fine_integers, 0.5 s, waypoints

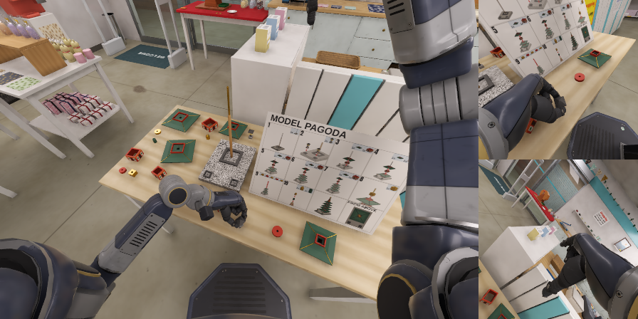R 626 -138 513, 42 -15 -89, 91 11 41, 72, tips 15 -12 123, 16 105 124, 6 44 75, -10 40 66, -22 39 60. L 295 2 36, -38 -33 -86, -65 76 0, 3, tips 15 -33 124, 16 -59 126, 6 -44 72, -10 -40 64, -21 -39 57. Base. Camera 108 1 594, 62 1 -79, 1 -100 0
62648,-13809,51254,18382,19845,2508,7192,1510,-1228,12299,1561,10546,12383,589,4380,7469,-1001,3983,6606,-2155,3893,5969,29514,183,3613,9087,-24740,2494,333,1476,-3298,12431,1564,-5887,12567,622,-4375,7216,-988,-4011,6380,-2110,-3920,5700,0,0,0

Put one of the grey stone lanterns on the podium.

62650,-13811,51256,18379,19843,2503,7185,1493,-1193,12310,1576,10563,12423,590,4379,7458,-1004,3992,6601,-2162,3912,5955,32388,710,6426,10213,-24340,2786,0,1600,-4808,11980,1783,-4459,12101,624,-4385,6748,-983,-4005,5924,-2099,-4039,5408,0,0,0
